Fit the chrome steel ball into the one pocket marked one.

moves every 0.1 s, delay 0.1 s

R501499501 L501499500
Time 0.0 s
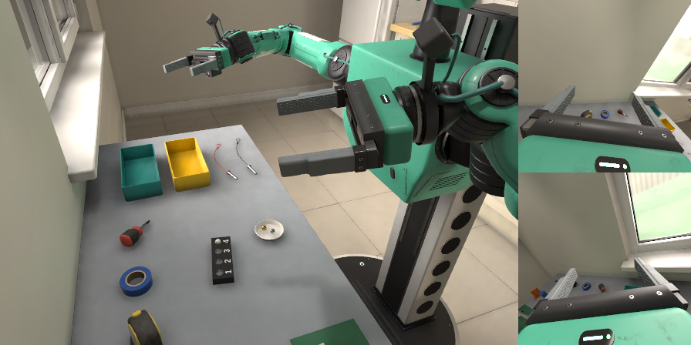C534 R449574469432508427429516569110e528584591 L507549341402519504502489599110e617586281

R501497501 L501497500
R501492500e499495500 L501492501e499493500
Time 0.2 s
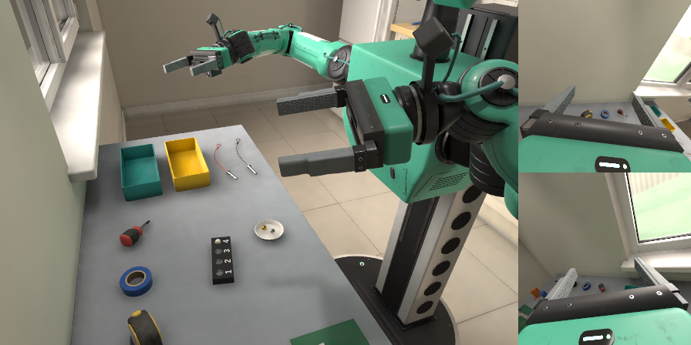C534 R449574469432509427429516569110e528583591 L506549341402519504502489599110e617586281

R501485500e499486500 L501485501e500485500
R502478500e499478500 L502478500e501478500
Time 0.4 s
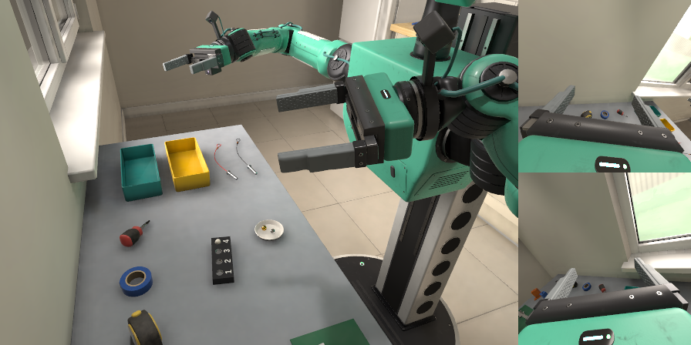C534 R449571469432508427429516569110e528581591 L506546341402519504502489599110e617583281

R502473501e499478499 L502473500e498476500
R501470501e498480499 L501470500e494477500
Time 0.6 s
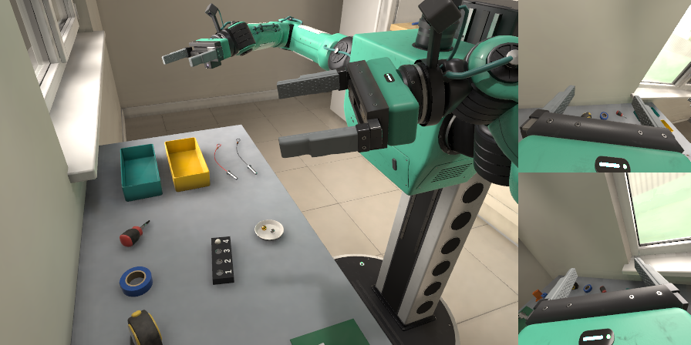C534 R449565469432508427429516569110e528575591 L507541341402519504502489599110e617578281

R501472501e498480499 L501472501e495477500
R501474500e498479499 L501474500e498477500
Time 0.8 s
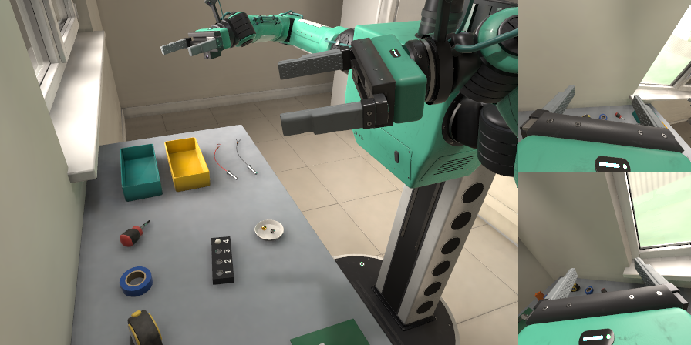C534 R449561469432508427429516569110e527573591 L506536341402519505503489599110e616575281

R502475500e499478499 L502475500e499476500
R502477500e499478500 L502477500e500478500
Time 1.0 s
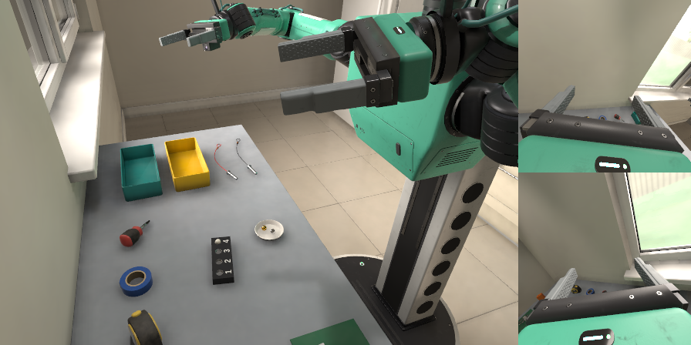C534 R449554469432508427429516569110e527566591 L507530341402519504502489599110e615568281

R501478501e499479500 L501477500e499478500
R501478501e499481499 L501478500e499479500
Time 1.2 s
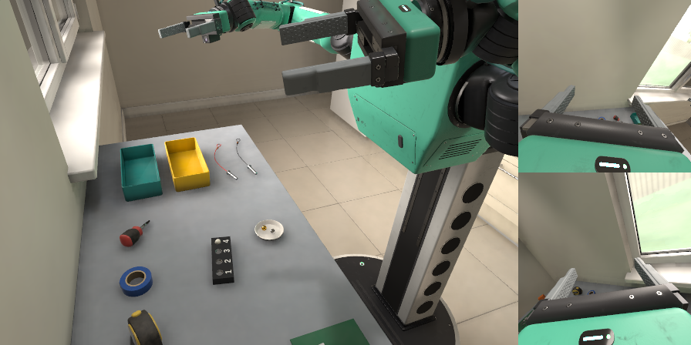C534 R449550469432509427429516569110e527561591 L507525341402519504502489599110e616563281

R501479501e499482499 L501479501e499480500
R501481500e499481500 L501481501e501480500
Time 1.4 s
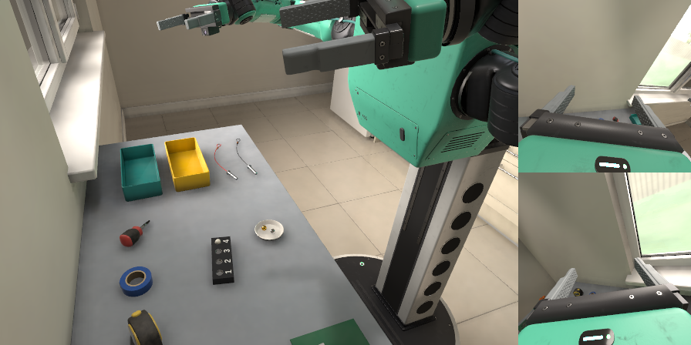C534 R449545469432509427429516569110e527557591 L506521341402519504502489599110e615559281

R502485500e501478500 L501485500e506479500
R502491500e501486500 L502492500e505487500
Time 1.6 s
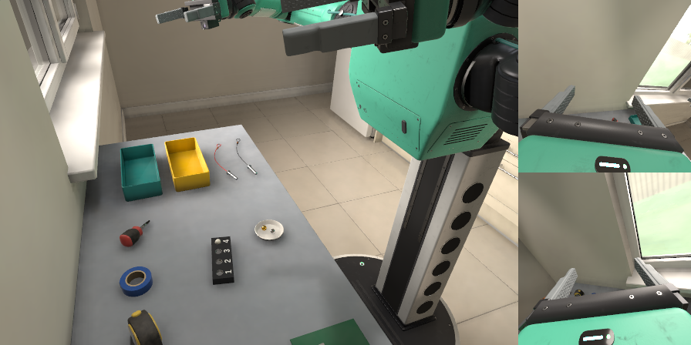C534 R449542469432508427429516569110e527552591 L506517341402519504502489599110e616555281

L502497500
hold
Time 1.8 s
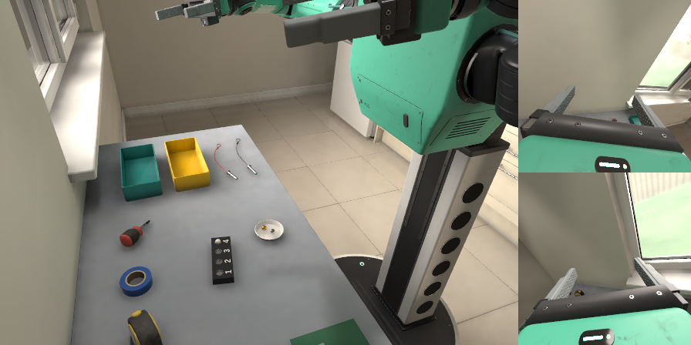C534 R449541469432508427429516569110e528551591 L507517341402519504502489599110e617553281

hold
R501499501
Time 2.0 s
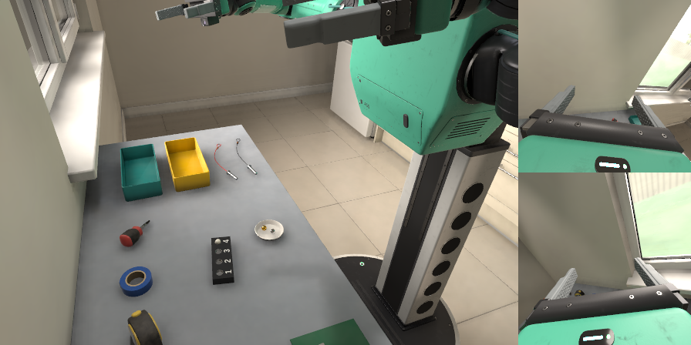C534 R449541469432509427429516569110e527551591 L506517341402519504502489599110e617554281

L502499501500500500460
L499504502499501499460
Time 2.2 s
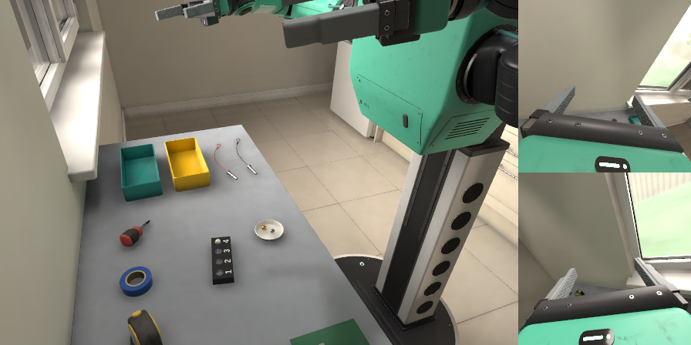C534 R449541469432508427429516569110e528551591 L506517341402519504502489599110e617554281

L493512504499502498460
L486524508498504496460
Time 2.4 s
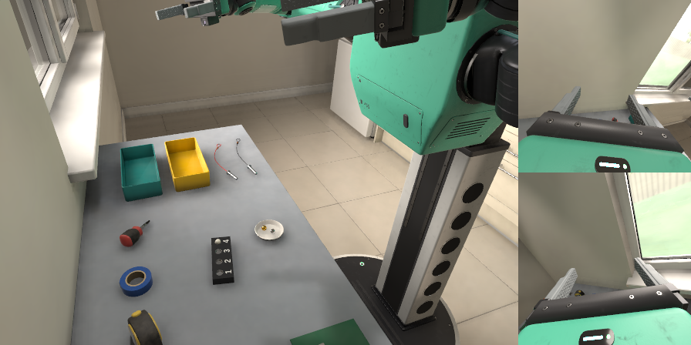C534 R449541469432508427429516569110e528551591 L505519341402521506504490599070e616554281

L482535512497505495460
L481543516497506494471
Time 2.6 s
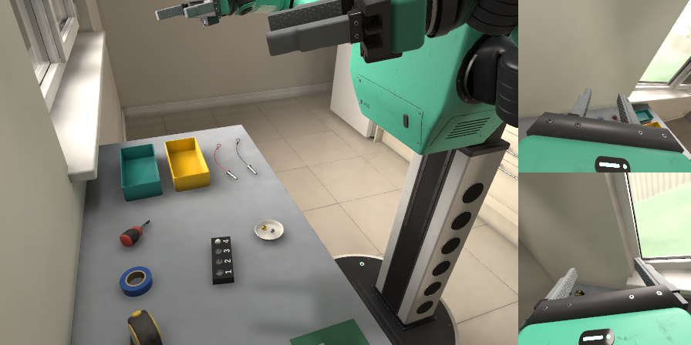C534 R449541469432508427429516569110e528551591 L501526344403524509507492599030e613557281

L482548519497507493500
L486549522496508492500
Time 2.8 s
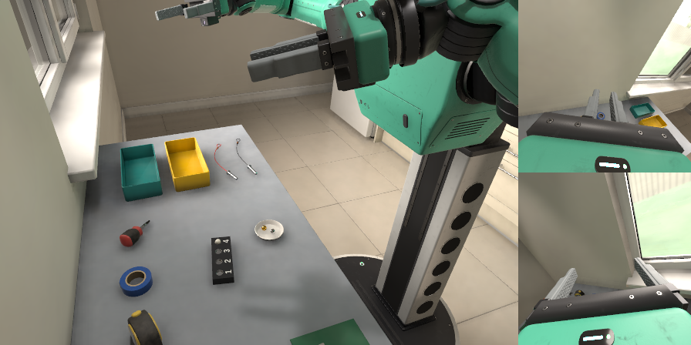C534 R449541469432509427429516569110e528551591 L497536347405529513511494599021e609560281

L489551523496508492500
L492550524496507492500
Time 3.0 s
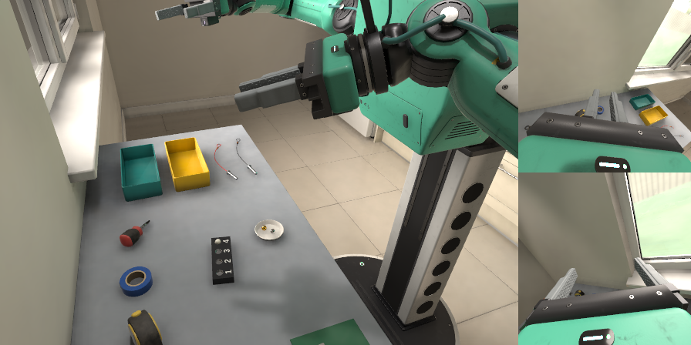C534 R449541469432508427429516569110e528551591 L494547352408535517517496599021e605564282

L494551526496507492500
L497550526496507492500
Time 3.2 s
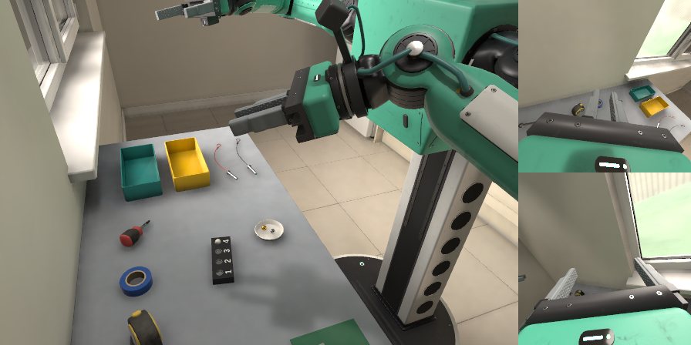C534 R449541469432508427429516569110e528551591 L492558357411541521521497598021e601568283

L500550526496507492500
L503550527497507492500
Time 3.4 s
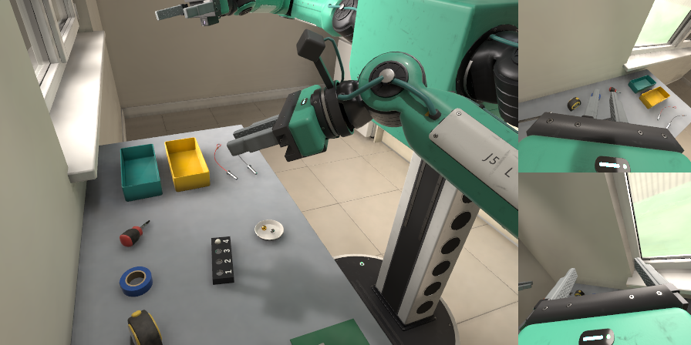C534 R449541469432509427429516569110e528551591 L491568363415547524526499597021e598573284

L505550528497508492500
L507549528496508493500
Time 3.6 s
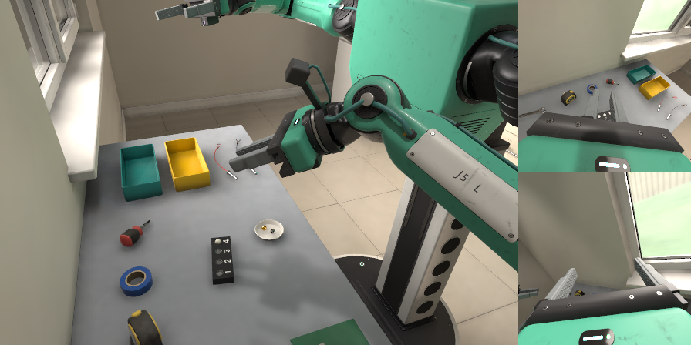C534 R449541469432508427429516569110e528551591 L492579369419552527531499595021e595577286

L509550528496508492500
L511549528496507492500
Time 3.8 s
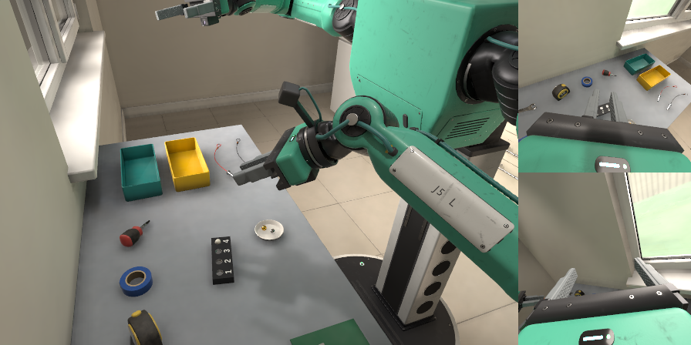C534 R449541469432508427429516569110e528551591 L493589374423557530537500593021e592581287

L513548528496507492500
L515548528496507492500
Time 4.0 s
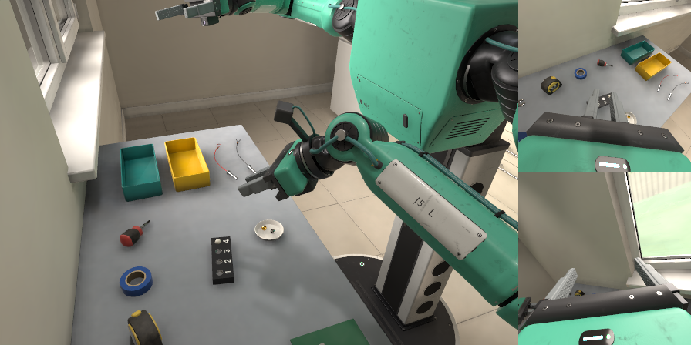C534 R449541469432508427429516569110e528551591 L495599380428562532541501591021e590586290

L517548528497507492500
L520547528497508492500
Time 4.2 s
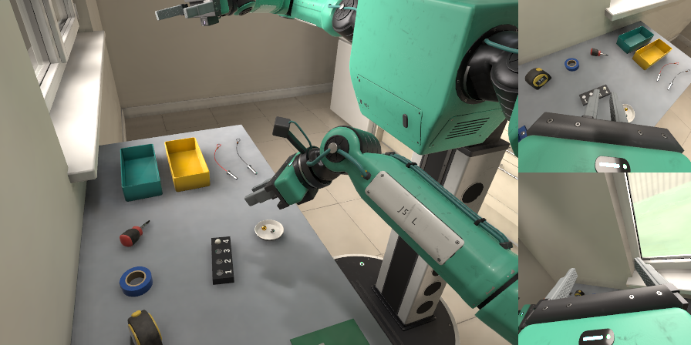C534 R449541469432508427429516569110e528551591 L498610386434567534546500589021e588591292

L522545527496508492500
L524544526497506494500
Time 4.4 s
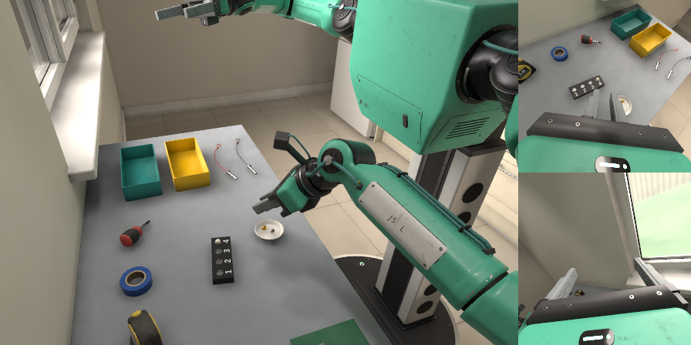C534 R449541469432508427429516569110e528551591 L503619392440571536551500586021e586595295

L525542524e507530516
L525537521e513529515
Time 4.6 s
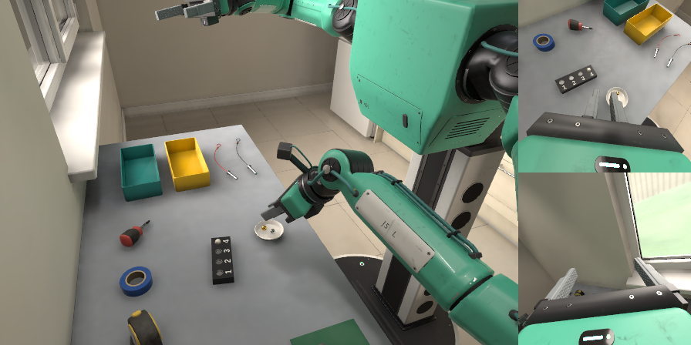C534 R449541469432509427429516569110e528551591 L507628397442573536553500585021e587601298

L524530518e513523513
L518521512e510515509
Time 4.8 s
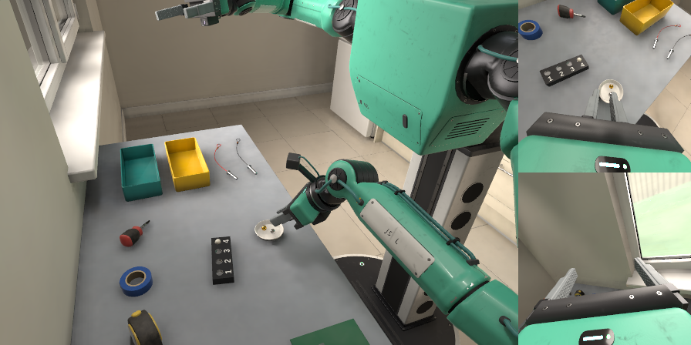C534 R449541469432508427429516569110e528551591 L512635401442573536553500585021e590606301

L513514508e507510506
L507507504e504505503
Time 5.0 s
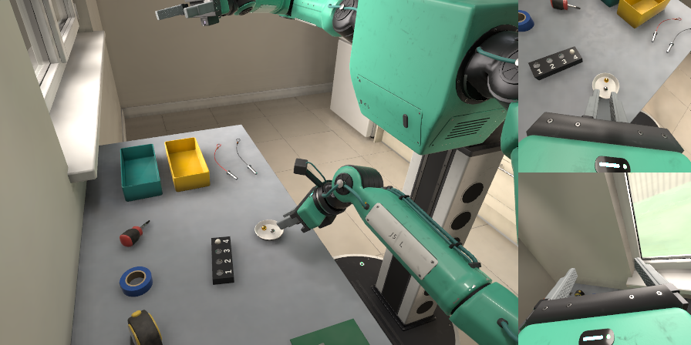C534 R449541469432508427429516569110e528551591 L514638403442573536552500585021e592609302

L504503502e502502502
L503501501
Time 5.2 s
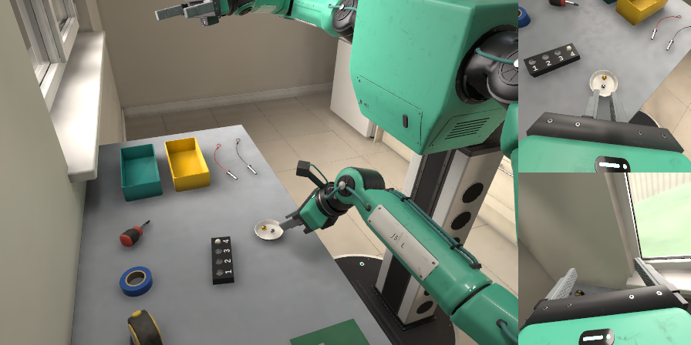C534 R449541469432508427429516569110e528551591 L515639403442573536552500585021e593609302

hold
hold
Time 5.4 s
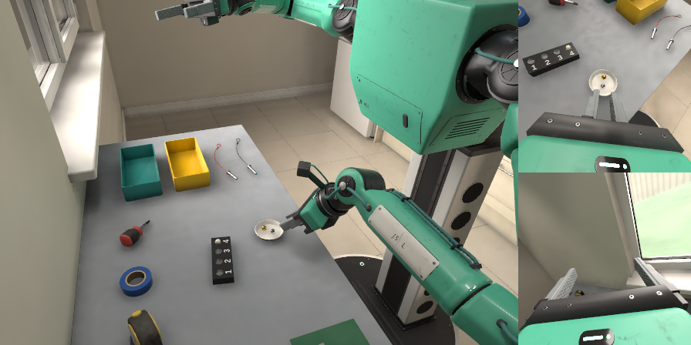C534 R449541469432508427429516569110e528551591 L515639404442573536552500585021e593609302

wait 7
L502499499
hold
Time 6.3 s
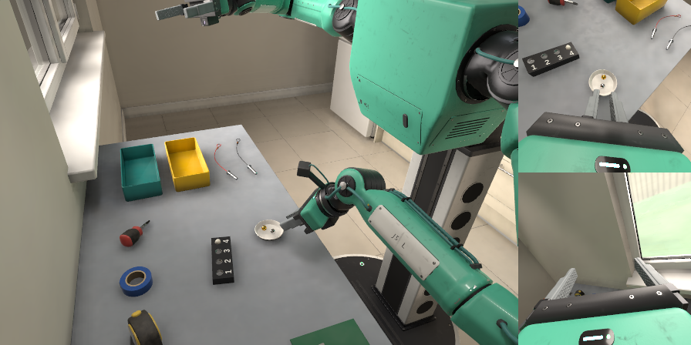C534 R449541469432508427429516569110e528551591 L515639403442573536552499585021e593609302

hold
hold
L493505503
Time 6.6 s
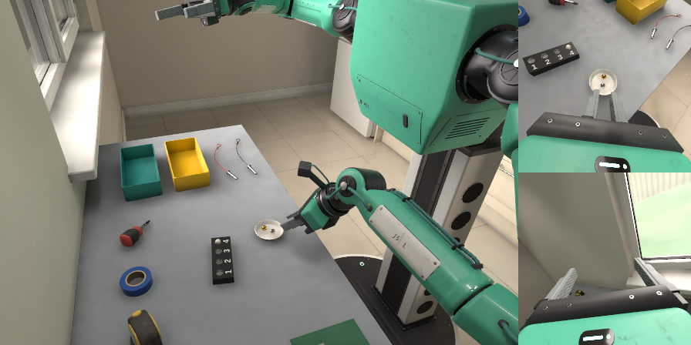C534 R449541469432508427429516569110e528551591 L516639403442573536552499585021e593609302

L486510507
L483515509
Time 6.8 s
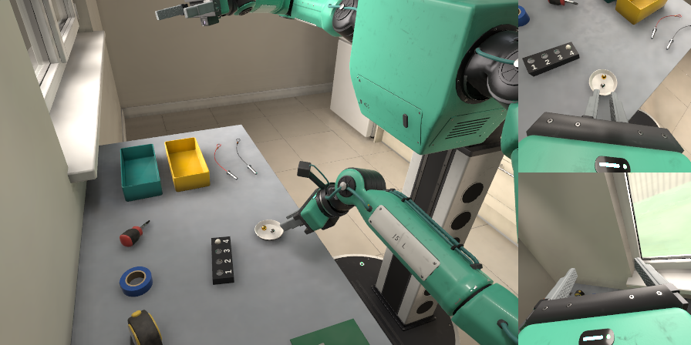C534 R449541469432508427429516569110e528551591 L513640404442573536552499585021e591611304

L484518508
L488516505499500500500
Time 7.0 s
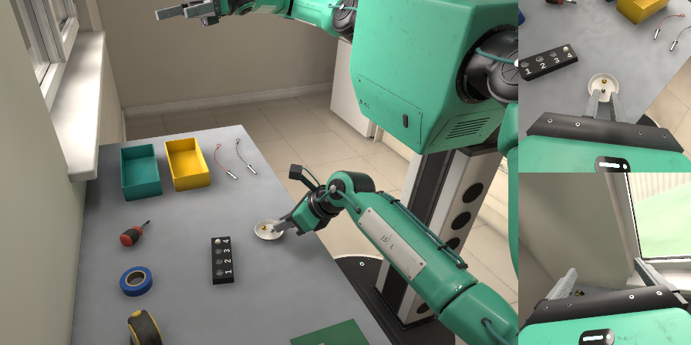C534 R449541469432508427429516569110e528551591 L510644406442573536552499585021e588613306

L494511503
L498505502
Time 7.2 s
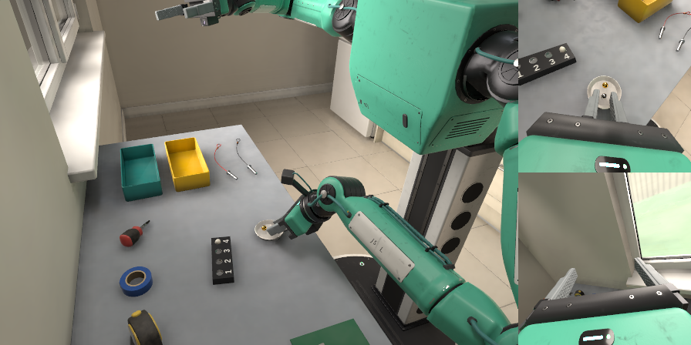C534 R449541469432508427429516569110e528551591 L507647407442573536553500585021e587614308

L500502501
hold
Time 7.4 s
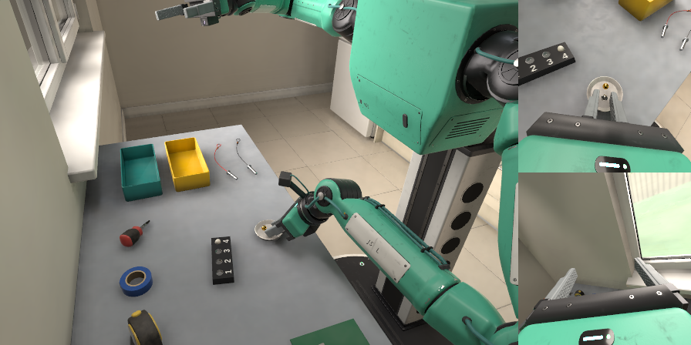C534 R449541469432508427429516569110e528551591 L507648408442573536553500585021e587614308

L501500499
hold
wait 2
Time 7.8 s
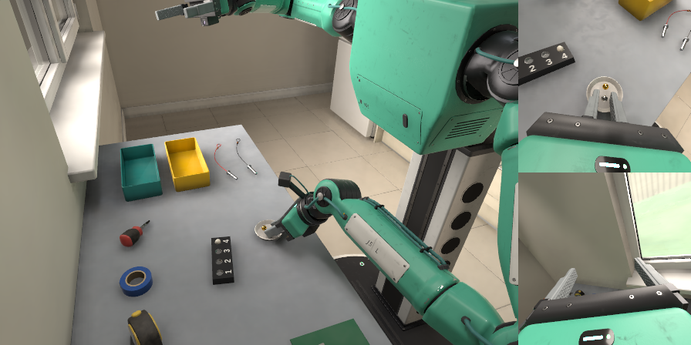C534 R449541469432508427429516569110e528551591 L507648408442573536553500585021e587614308

L501499500500500500489
hold
hold
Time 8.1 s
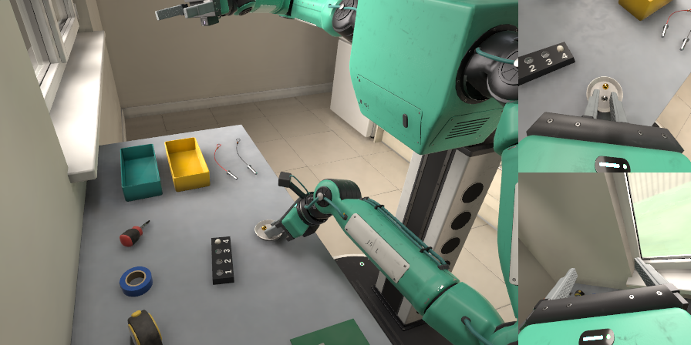C534 R449541469432508427429516569110e528551591 L507648408442573536553500585012e587614308

hold
L501495498500500500497
L501486496
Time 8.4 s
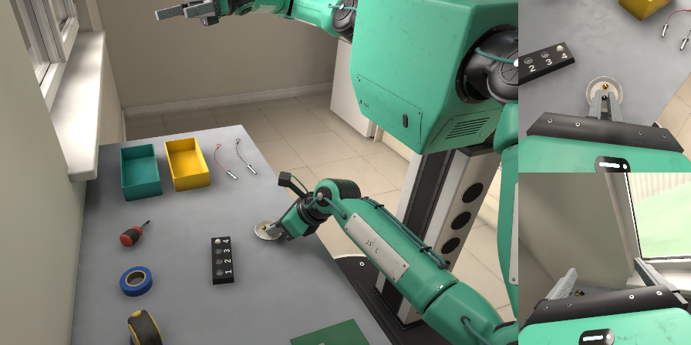C534 R449541469432508427429516569110e528551591 L507648408442573536553500585012e587614308

L498477488501498501500
L493471477501495501500
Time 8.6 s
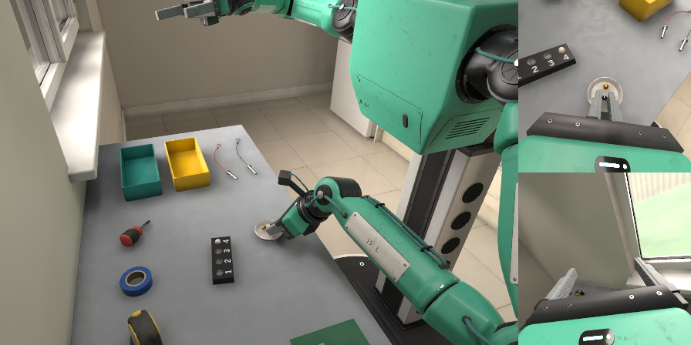C534 R449541469432508427429516569110e528551591 L507645407442573536552500585011e586612306

L487470464501492502500
L482474456501490502500e511479482
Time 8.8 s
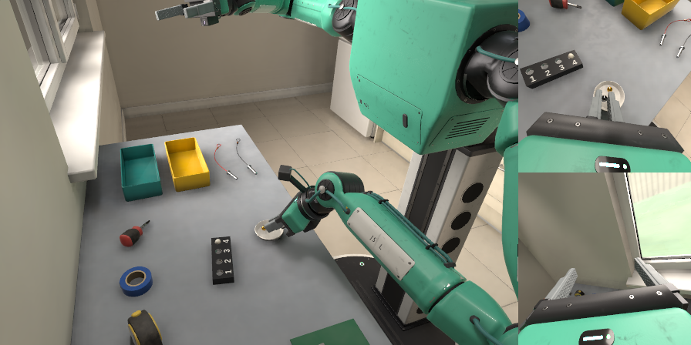C534 R449541469432508427429516569110e528551591 L505639401440573534549500587011e587607302

L478481452501489502500
L477489452500489502500
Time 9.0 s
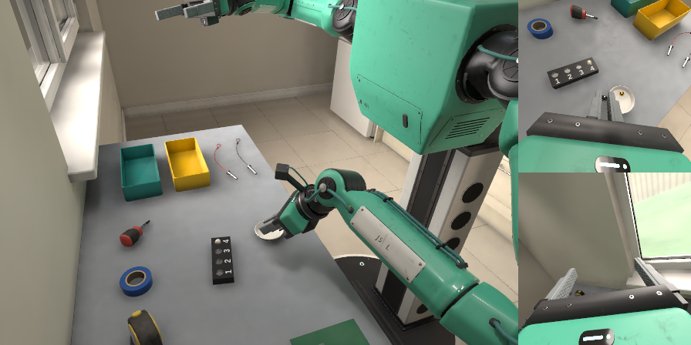C534 R449541469432508427429516569110e528551591 L501634391437571530542499591011e590603298

L477495455500490502500
L479501461500491501500
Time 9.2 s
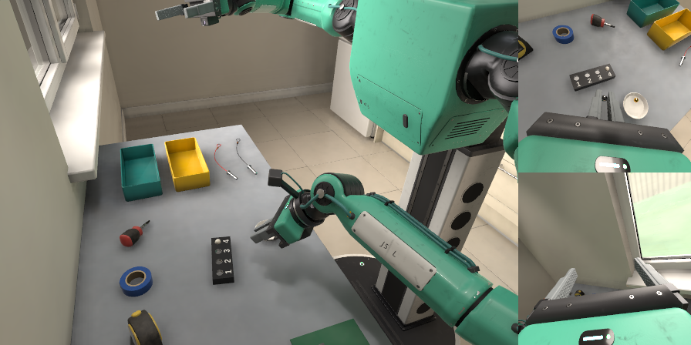C534 R449541469432508427429516569110e528551591 L496632381434571525535500594011e593600296

L484505473500493501500
L490507485500495501500
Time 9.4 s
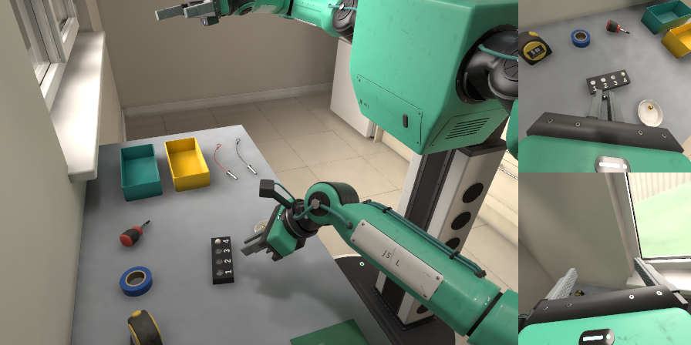C534 R449541469432508427429516569110e528551591 L491633374432570521529500596011e594598295

L495507493
L498504497500499501500
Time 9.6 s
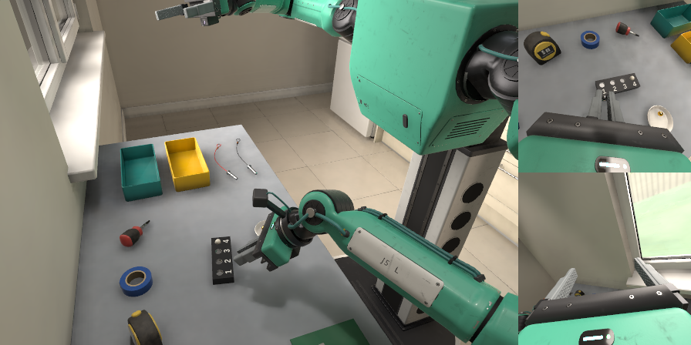C534 R449541469432508427429516569110e528551591 L489634372431570519526500596011e594599295

L499502499
hold
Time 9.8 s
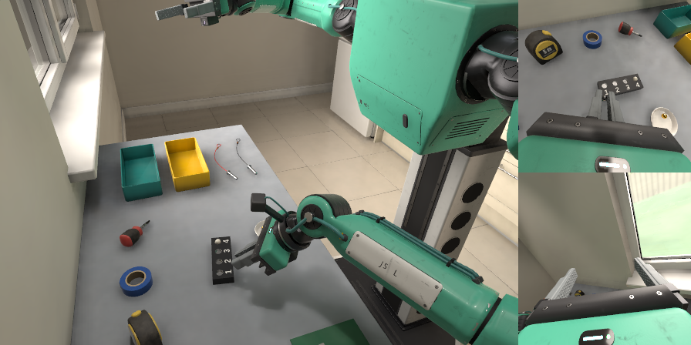C534 R449541469432508427429516569110e528551591 L489635371431570519526500597011e594599295

hold
hold
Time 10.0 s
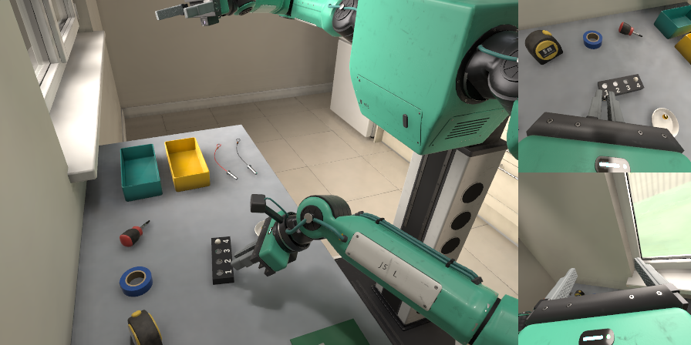C534 R449541469432508427429516569110e528551591 L489635371430569519526500597011e594599295

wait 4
L496502501
L489506503
